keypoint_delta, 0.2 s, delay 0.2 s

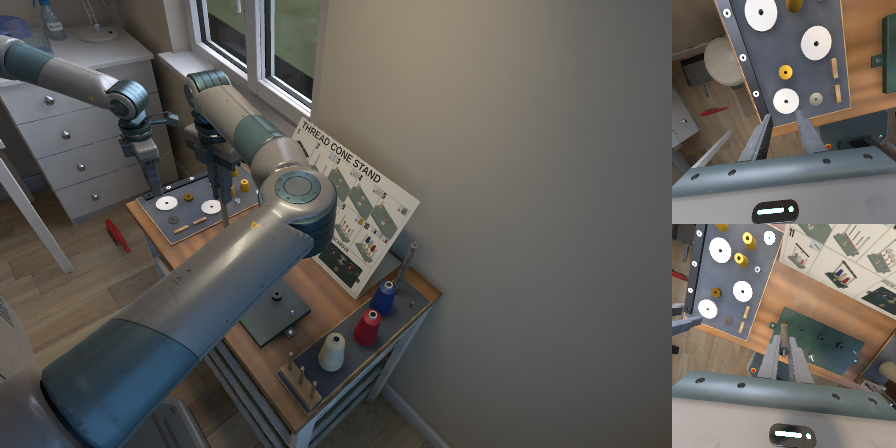R -192 603 637, -1 100 0, 85 1 -53, 15. L -416 717 769, 0 100 0, 58 0 -81, 43. Base. Camera 798, 9 72 69, 99 -13 0

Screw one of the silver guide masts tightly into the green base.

R502508501513501493488501508 L500500500 B500500500
